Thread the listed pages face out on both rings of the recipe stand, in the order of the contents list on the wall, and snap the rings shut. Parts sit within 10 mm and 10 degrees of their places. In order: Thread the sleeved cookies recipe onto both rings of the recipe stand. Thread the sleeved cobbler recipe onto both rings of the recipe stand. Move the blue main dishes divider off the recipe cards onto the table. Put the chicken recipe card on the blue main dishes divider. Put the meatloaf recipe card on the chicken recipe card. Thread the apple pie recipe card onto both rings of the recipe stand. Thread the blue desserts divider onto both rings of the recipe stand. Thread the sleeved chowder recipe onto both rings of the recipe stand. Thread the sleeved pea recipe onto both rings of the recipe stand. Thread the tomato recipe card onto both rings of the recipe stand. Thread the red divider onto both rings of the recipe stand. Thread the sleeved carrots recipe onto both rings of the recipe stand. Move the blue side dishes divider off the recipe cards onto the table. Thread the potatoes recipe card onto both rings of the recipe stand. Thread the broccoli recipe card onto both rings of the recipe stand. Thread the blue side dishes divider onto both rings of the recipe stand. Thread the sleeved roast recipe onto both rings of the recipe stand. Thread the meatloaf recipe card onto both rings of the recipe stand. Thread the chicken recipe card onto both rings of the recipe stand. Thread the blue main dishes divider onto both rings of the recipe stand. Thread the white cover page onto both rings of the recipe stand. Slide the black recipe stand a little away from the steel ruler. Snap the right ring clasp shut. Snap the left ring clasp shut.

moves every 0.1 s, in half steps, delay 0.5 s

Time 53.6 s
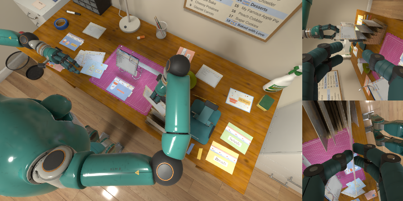C570 R504656311472596495427475436000t500493645i512507646m488507646e508615241 L409650345584528453472596507030t500524645i512477647m488477647e286630375

R435508521488524551500
R438506514488522551500
R440508509487520553500
R440508507487518553500
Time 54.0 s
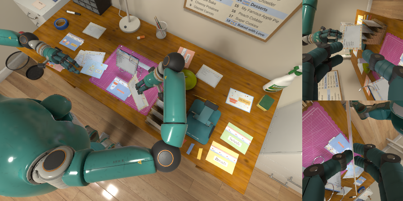C570 R486657322443582500424448460000t500493645i512507646m488507646e508620249 L409650345584528453472596507030t500524645i512477647m488477647e286629375

R441508505487518553500
R441508505487518553500
R440508507486520551500
R442506509487520547500
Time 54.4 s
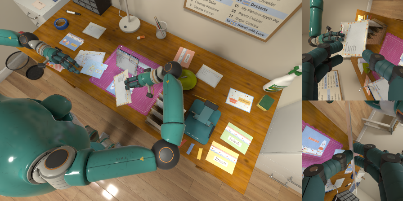C570 R471658327417556506444420478000t500493645i512507646m488507646e508628250 L409650345584528453472596507030t500524645i512477647m488477647e286629375

R453506508490516534500
R467504507493510522500
R485500504497506511500t500508497
hold
